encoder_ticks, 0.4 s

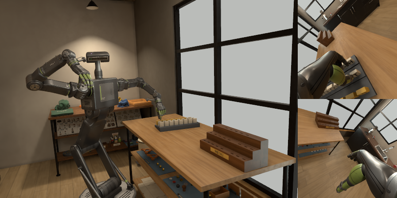R joints 45 111 -1 119 112 -86 26, 302 -387 466, 0 0 -100, 100 0 0, 96, tips 15 -12 123, 21 106 124, 4 106 125, -13 107 122, -28 104 102. L joints 73 94 -99 113 110 -30 -43, 367 367 100, 5 -5 -100, -73 68 -7, 19, tips 15 -23 125, 15 -70 125, 6 -44 75, -10 -40 66, -21 -39 59. Torso joints 456. Base. Camera 1347 -1269 566, -55 82 -15, 84 55 -6
2558,3311,2036,3399,3319,1068,2348,96,15,-12,123,21,106,124,4,106,125,-13,107,122,-28,104,102,2883,3117,916,3336,3295,1703,1559,19,15,-23,125,15,-70,125,6,-44,75,-10,-40,66,-21,-39,59,456,0,0,2048

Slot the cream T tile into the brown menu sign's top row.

2557,3311,2036,3399,3319,1068,2348,96,15,-12,123,21,106,124,4,106,125,-13,107,122,-28,104,102,2867,3106,901,3321,3310,1729,1533,10,16,-29,125,15,-65,125,6,-44,75,-10,-40,66,-21,-39,59,456,0,0,2048
